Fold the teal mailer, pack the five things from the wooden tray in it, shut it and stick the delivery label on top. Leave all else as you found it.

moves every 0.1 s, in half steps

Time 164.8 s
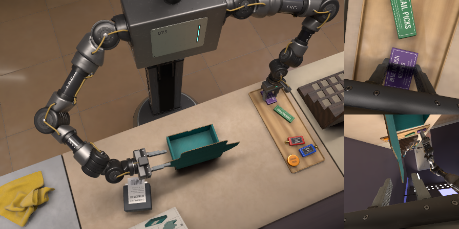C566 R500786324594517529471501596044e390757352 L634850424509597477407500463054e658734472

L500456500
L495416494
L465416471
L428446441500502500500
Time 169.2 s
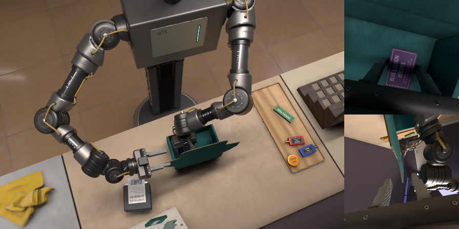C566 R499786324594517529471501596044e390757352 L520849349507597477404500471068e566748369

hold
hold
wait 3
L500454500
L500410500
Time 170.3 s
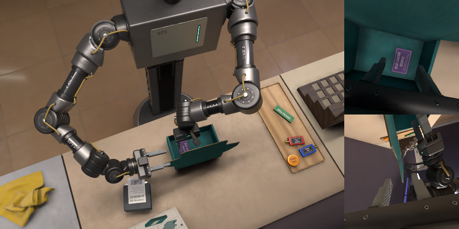C566 R499786324594517529471501596044e390757352 L523827351507597476404500471068e572731364

L634494556e616474511
L641498560e629490523
L638498557e632490532
L637498559
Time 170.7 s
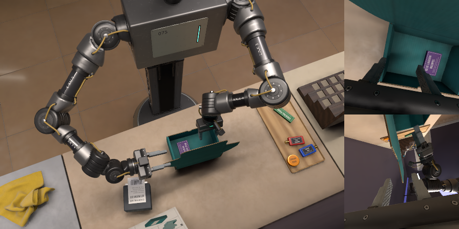C566 R500786324594517529471501596044e390757352 L550826362507597476404500471068e596727368

L635496558
L635498552500502500497
L634500520500514500500
L633502487500530500500e649482618
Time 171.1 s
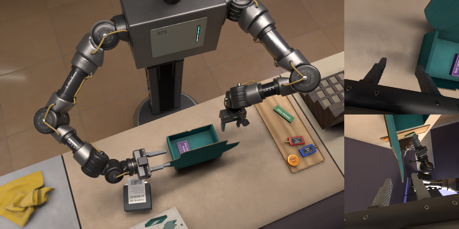C566 R499786324594517529471501596044e390757352 L576825371506597476403500475065e625726384

L630500454500542500500
L628500439500550500500
L625500434500554500500
L628500433498554499500
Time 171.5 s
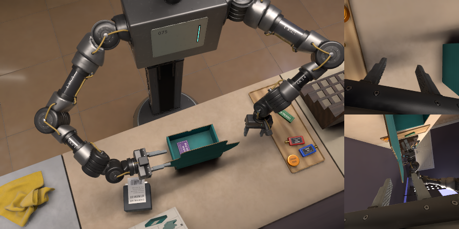C566 R500786324594517529471501596044e390757352 L602826361498597476400500506065e646722406

L628500433498554499500
L629502436500554500500e516502530
L629502436500554500500e501504504
L627502437500552500500e484504475
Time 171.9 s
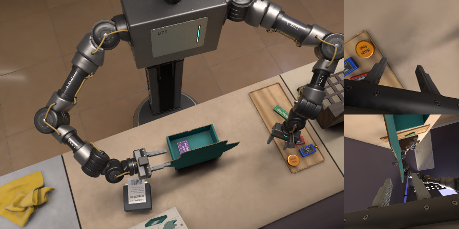C566 R500786324594517529471501596044e390757352 L628826349489597478409499541065e649722412

L620500437498550499500e472512459
L614502444498546499500e461524441
L582502461499532498500e464524452
L539500482499516498500
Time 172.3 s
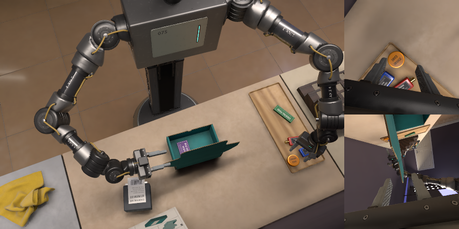C566 R500786324594517529471501596044e390757352 L650826338483597482426500567065e643725402

hold
L499498502
hold
hold
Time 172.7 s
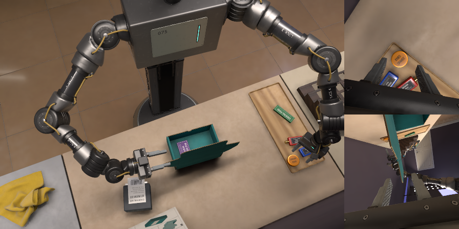C566 R500786324594517529471501596044e390757352 L651826338483597482427500568065e642726401

L501544498500500500503
L500586500
L499612502
L500604500
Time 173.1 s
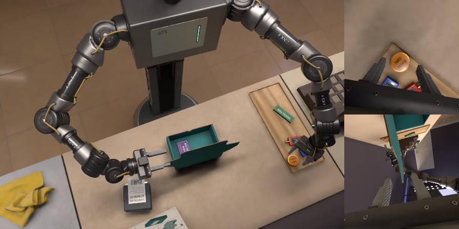C566 R500786324594517529471501596044e390757352 L651840338483597482427500568068e637736398

L499574502
L499538502
L500512500
hold
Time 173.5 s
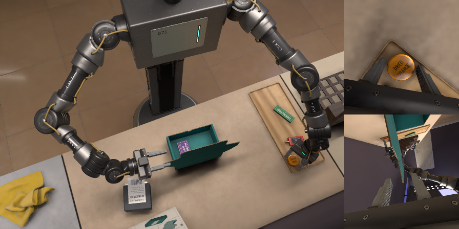C566 R500786324594517529471501596044e390757352 L651850338483597482427500569068e632746396

hold
L500500500500500500460
L500500500500500500460
L500500500500500500460
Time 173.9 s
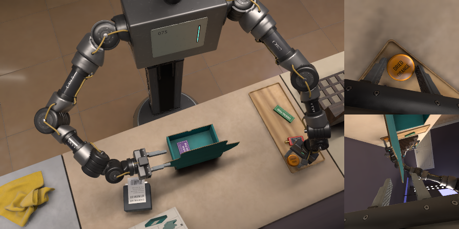C566 R500786324594517529471501596044e390757352 L651850338483597482427500569058e631746396

L500498500500500500460
L500498500500500500490
L500500500500500500490
L500500500500500500490
L500500500
hold
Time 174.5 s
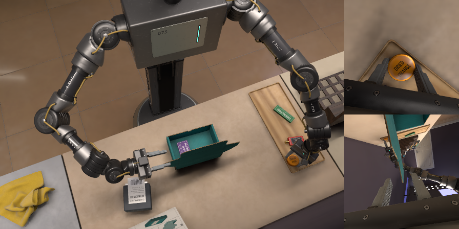C566 R500786324594517529471501596044e390757352 L651850338483597482427500569056e631746396

hold
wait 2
L500456500
L494418505500496500500
L460418522500482500500e575420557
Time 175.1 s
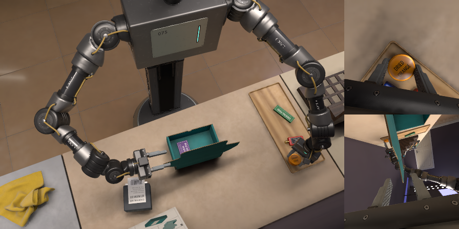C566 R500786324594517529471501596044e390757352 L651842337484597481426501568056e637738398

L421448542502468501500e568452574
L393464552500458500500e558472573
L381472557499454502500e542484562
L376480560499452502500e525500543
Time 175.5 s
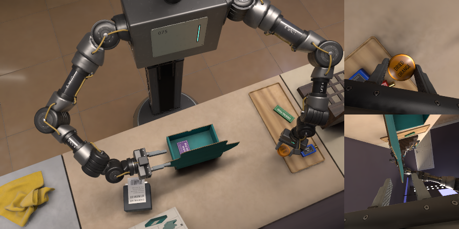C566 R500786324594517529471501596044e390757352 L633834347490597478411501546056e648731412

L374482561501450502500
L372482561501448502500
L376480562502450501500
L376482562502450501500
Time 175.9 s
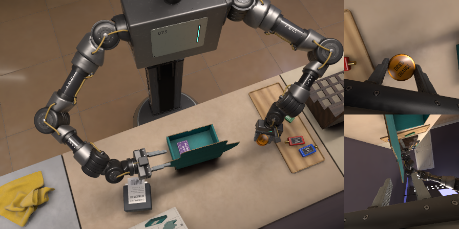C566 R500786324594517529471501596044e390757352 L608830359497597476401500513056e649733414

L376482562500450500500e449512425
L378484560500450500500e428502398
L384484556502452501500e401498382
L381488528502464501500e373488369
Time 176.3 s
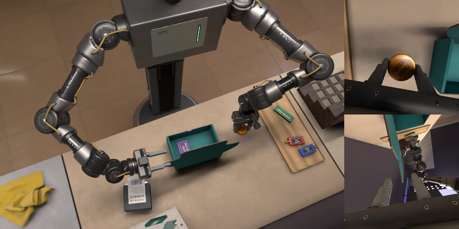C566 R500786324594517529471501596044e390757352 L583827370505597475402499479056e636735396

L377494485502480499500e355472368
L374500455e348474387
L371500442e354482414
L372500438e357478433
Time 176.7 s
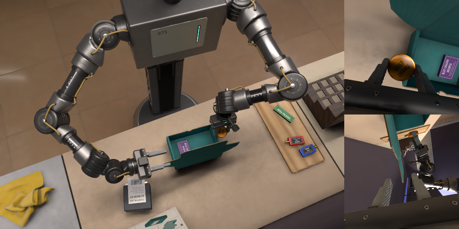C566 R499786324594517529471501596044e390757352 L559826364507597477404500470056e607731373

L374500438e367482449
L408500457e406492471
L456498481
hold
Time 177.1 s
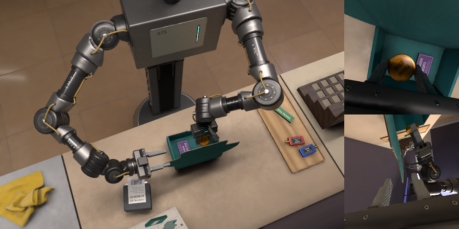C566 R499786324594517529471501596044e390757352 L540826355508597477404501470056e588728366

hold
L504500501
hold
L498502499
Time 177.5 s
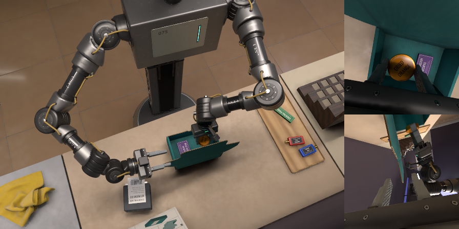C566 R500786324594517529471501596044e390757352 L541826355507597477404500471056e588728366

L498530499
L500572500
L502602501
L502610501
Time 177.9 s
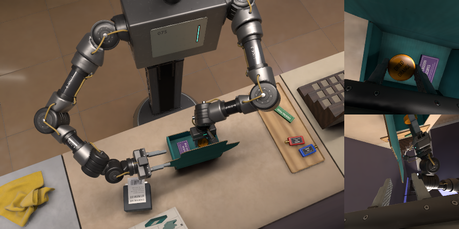C566 R499786324594517529471501596044e390757352 L540838355507597477404500470056e587738368

L500586500
L499550502498500501515
L498518499
hold
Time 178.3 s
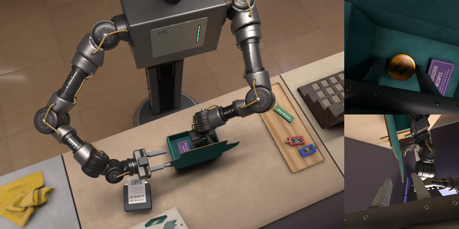C566 R499786324594517529471501596044e390757352 L540850355507597477404500470071e586747370

L500500500
hold
hold
L500454500e501462488
L500408500e508428479
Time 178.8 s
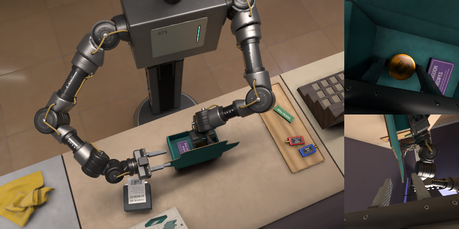C566 R500786324594517529471501596044e390757352 L540848355507597477404499470071e587745370

L502382501e509408478
L510392507501500498496
L555428526
L601466548502500499493
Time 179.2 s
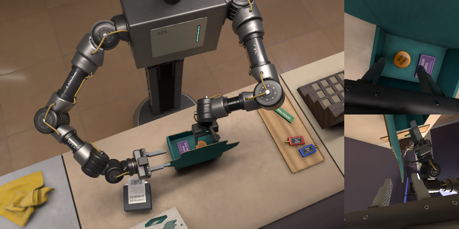C566 R499786324594517529471501596044e390757352 L544827356507597476404500471071e591729367

L630492563502500501500
L637496565500500500496
L637498565500498500500e637492573
L632498563500494500500e633488587
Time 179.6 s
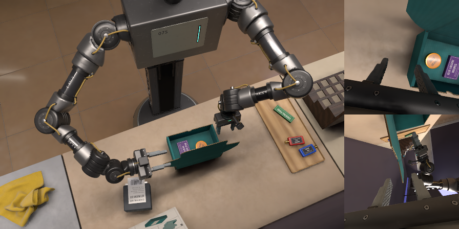C566 R500786324594517529471501596044e390757352 L570826369507597476404500471060e618728379

L631498557500484500500
L639500553500476500500
L641504552500472500500
L643504552502472501500
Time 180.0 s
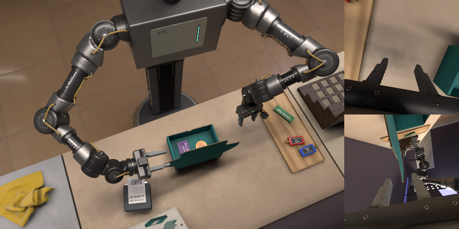C566 R499786324594517529471501596044e390757352 L597826380510597477410500457060e643726403

L639504551500472500500e590500662
L640502549500470500500
L639502551500472500500
L640500549500472500500
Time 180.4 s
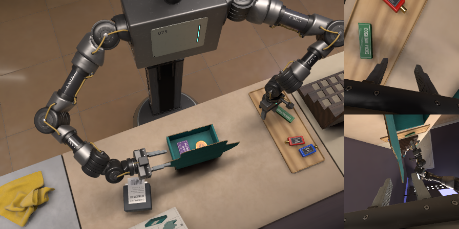C566 R500786324594517529471501596044e390757352 L625827391514597480419499441060e658725434

L641502552501472498500
L632502547501472498500
L585502531500482500500
L536500513
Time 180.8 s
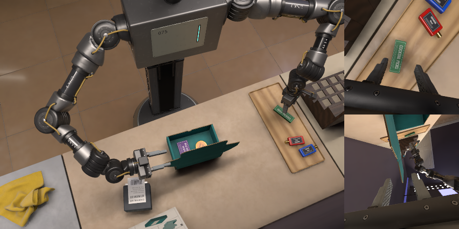C566 R500786324594517529471501596044e390757352 L649827400517597483431500428060e661723456

hold
hold
hold
hold
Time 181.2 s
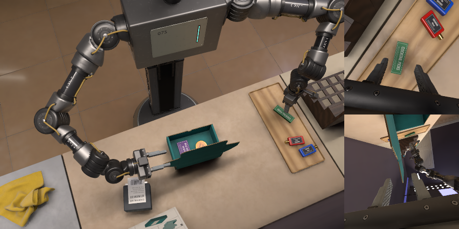C566 R499786324594517529471501596044e390757352 L650827400517597483431500427060e661723456

hold
hold
hold
hold
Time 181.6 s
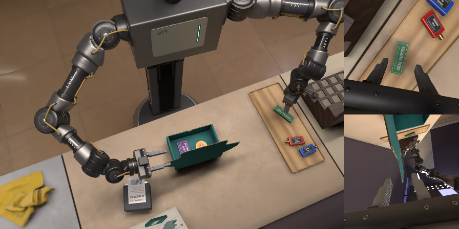C566 R500786324594517529471501596044e390757352 L650827400517597483431500427060e661723456

L497542503
L496584505e494532463
L496606505e491548458
L498600501e489554466
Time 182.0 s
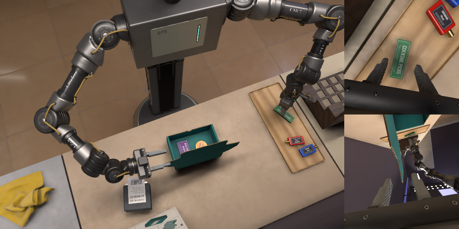C566 R500786324594517529471501596044e390757352 L649840400517597484431500427060e660728451

L498568501
L499534502498500499500
hold
hold
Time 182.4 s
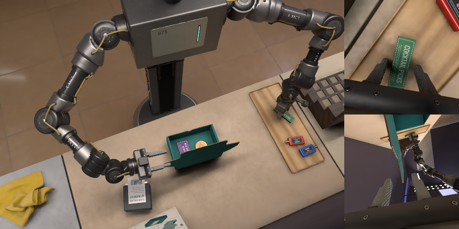C566 R500786324594517529471501596044e390756352 L649850401517597483431500427060e659734448

hold
R500500500 L500500500500500500460
L500500500500500500460
L500500500500500500460
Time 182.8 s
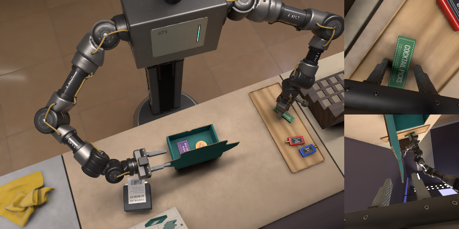C566 R500786324594517529471501596044e390756352 L649850401517597483431500427051e659734448

L498500499500500500460
L498500499500500500463
hold
hold
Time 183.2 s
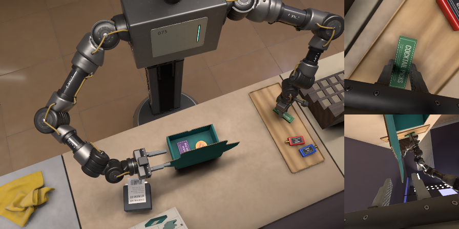C566 R499786324594517529471501596044e390756352 L649850401517597483431500427034e659734448

hold
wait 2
L500456500
L494418498500502500500
L458416486500508500500
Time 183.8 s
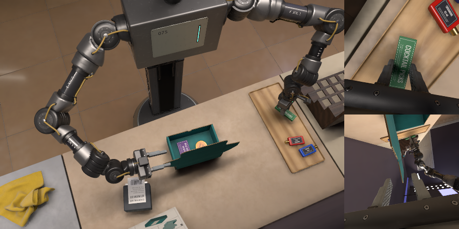C566 R500786324594517529471501596044e390756352 L648840400517597482431499428034e660730451

L415446471500516500500
L382468455501524498500e490502414
L371476450502526499500e480512390
L368478447502528501500e469512376
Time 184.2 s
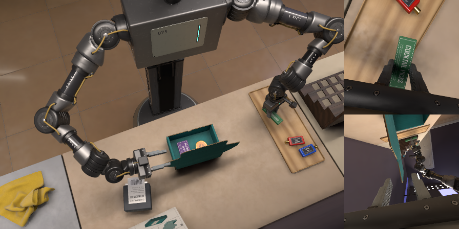C566 R500786324594517529471501596044e390757352 L625833392515597480420500440034e658730438

L368480451500528500500e455514368
L368478453500528500500e441508358
L367478455500526500500e424508355
L366478453500526500500e408506357
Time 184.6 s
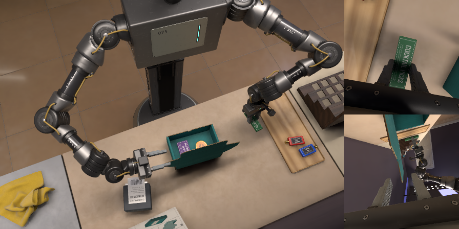C566 R500786324594517529471501596044e390757352 L599829382511597478410500456034e648732411

L366480451500526500500e394502363
L369482449500524500500e384498375
L369486449500518500500e373498386
L368492451502510501500e360482393
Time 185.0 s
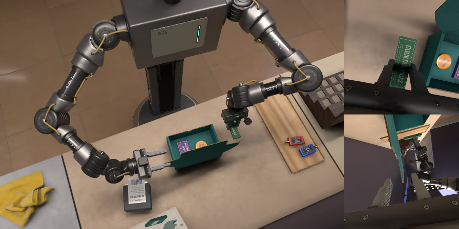C566 R500786324594517529471501596044e390757352 L572826371507597476405500470034e625732385

L369498449e355476406
L370500445
L370500445
L370498445e363486456
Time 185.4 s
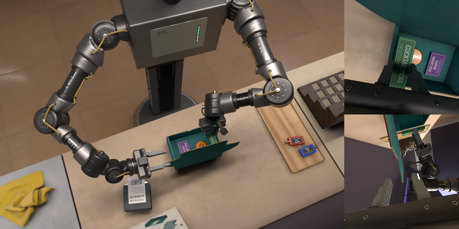C566 R499786324594517529471501596044e390757352 L546826360507597477405500470034e598730369

L372500446e360480465
L372500446
L379500452
L420498468
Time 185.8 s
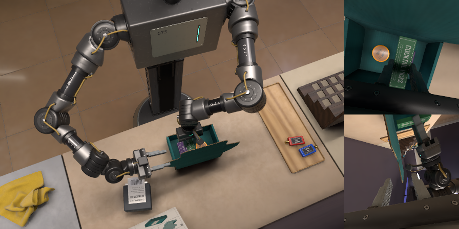C566 R499786324594517529471501596044e390757352 L522826350507597477405500470034e571728364

hold
L499498498
hold
hold
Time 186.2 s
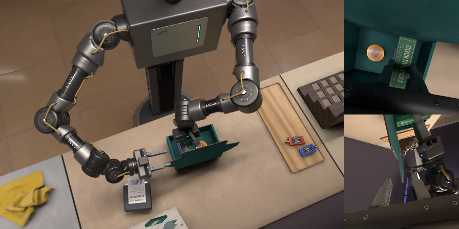C566 R500786324594517529471501596044e390757352 L520826349507597477405500470034e568728364

L500500500
hold
hold
L502500499
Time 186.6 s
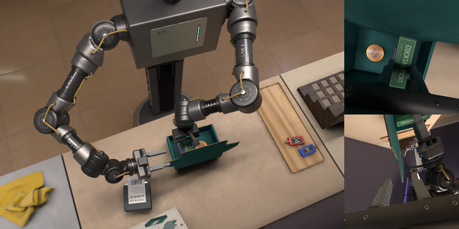C566 R499786324594517529471501596044e390757352 L520826349507597477405500470034e568728364

hold
L500500500
hold
hold
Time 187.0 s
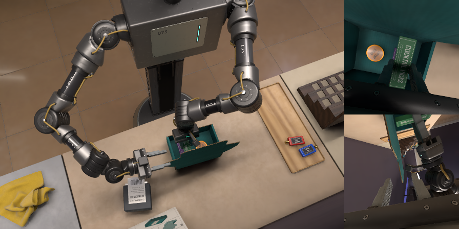C566 R499786324594517529471501596044e390757352 L520826349507597477405500470034e568728364

L499536502
L499574502
L497596503e491580516
L495588503498502499500e496580520
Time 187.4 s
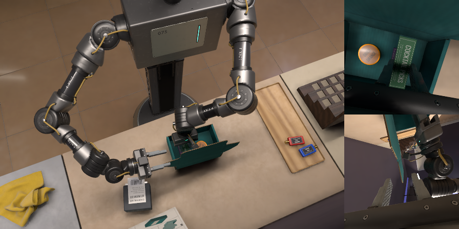C566 R500786324594517529471501596044e390757352 L520840349507597477405500470034e566738365

L497564503e499560516
L499534502498500499515
L500512500
hold
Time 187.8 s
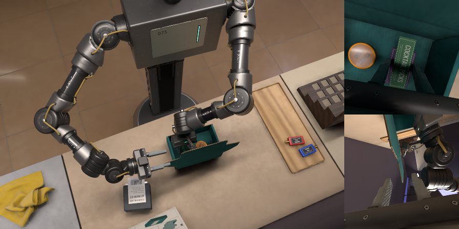C566 R499786324594517529471501596044e390757352 L519847349508597476404500471049e566746368

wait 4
L501500502
hold
hold
L502498501
hold
